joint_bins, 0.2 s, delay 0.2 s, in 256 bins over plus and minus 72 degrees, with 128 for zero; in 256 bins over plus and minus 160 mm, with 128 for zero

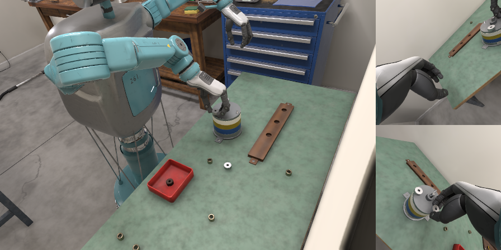R joints 133 30 -119 125 67 -69 103, 487 -108 105, 0 0 -100, 100 -4 0, 17, tips 15 31 125, 24 63 126, 6 63 125. L joints 120 67 -91 129 78 -74 52, 470 230 170, 0 0 -100, -97 25 0, 30, tips 15 -24 125, 23 -70 126, 6 -69 125. Torso joints 235. Base. Camera 722 -700 606, -38 66 -65, 91 39 -14

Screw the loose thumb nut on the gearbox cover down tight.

128 128 128 128 128 128 128 0 128 132 127 128 126 128 128 126 127 128 128 128 128 128 128 128 81 128 128 128 128 128 128 128 128 128 128 128 128 128
